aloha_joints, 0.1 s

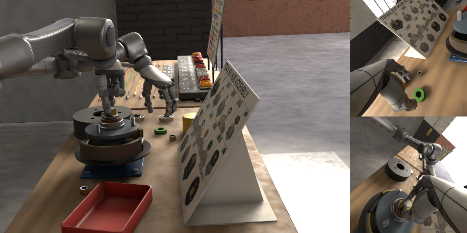R joints 96 52 -71 107 111 -57 -9, 594 3 168, 1 -1 -100, 10 99 0, 13, tips 15 31 134, 16 72 135, 7 47 69, -11 45 61. L joints 60 62 -44 105 71 -70 24, 710 256 79, -1 0 -100, -87 49 0, 54, tips 13 -15 134, 26 -86 136, 7 -86 135, -11 -43 71. Torso joints 543. Base. Camera 788 -1104 487, -2 95 -30, 100 1 -4
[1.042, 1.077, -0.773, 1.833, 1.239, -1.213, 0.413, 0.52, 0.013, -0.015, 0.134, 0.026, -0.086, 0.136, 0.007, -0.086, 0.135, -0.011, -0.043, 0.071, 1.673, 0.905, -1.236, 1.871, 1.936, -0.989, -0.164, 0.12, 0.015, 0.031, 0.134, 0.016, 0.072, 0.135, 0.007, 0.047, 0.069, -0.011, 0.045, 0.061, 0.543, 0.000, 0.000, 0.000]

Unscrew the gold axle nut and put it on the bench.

[1.042, 1.078, -0.772, 1.835, 1.240, -1.214, 0.414, 0.52, 0.013, -0.016, 0.134, 0.026, -0.086, 0.136, 0.007, -0.085, 0.135, -0.011, -0.043, 0.071, 1.647, 0.881, -1.188, 1.817, 2.015, -1.051, -0.310, 0.11, 0.015, 0.030, 0.134, 0.017, 0.073, 0.135, 0.007, 0.047, 0.071, -0.011, 0.045, 0.063, 0.544, 0.000, 0.000, 0.000]
